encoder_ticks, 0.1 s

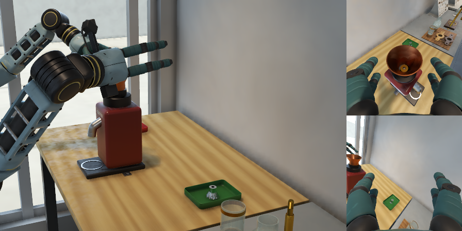R joints -6 15 65 133 -87 82 -148, 388 -412 424, 92 39 -7, 38 -84 37, 112, tips 19 -66 131, 19 66 131, -19 66 131, -19 -66 131. L joints 27 10 -17 112 50 -83 66, 526 17 306, 41 -71 -57, -87 -50 1, 102, tips 19 59 131, 19 -59 131, -19 -59 131, -19 59 131. Torso joints 707. Base. Camera -90 -1253 642, 53 78 -33, 83 -56 1
1980,2216,2782,3557,1054,2986,359,112,19,-66,131,19,66,131,-19,66,131,-19,-66,131,2350,2163,1851,3319,2612,1102,2804,102,19,59,131,19,-59,131,-19,-59,131,-19,59,131,707,0,0,2048

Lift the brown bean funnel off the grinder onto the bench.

1980,2216,2783,3557,1055,2986,358,112,19,-66,131,19,66,131,-19,66,131,-19,-66,131,2358,2136,1817,3262,2579,1148,2789,102,19,59,131,19,-59,131,-19,-59,131,-19,60,131,707,0,0,2048
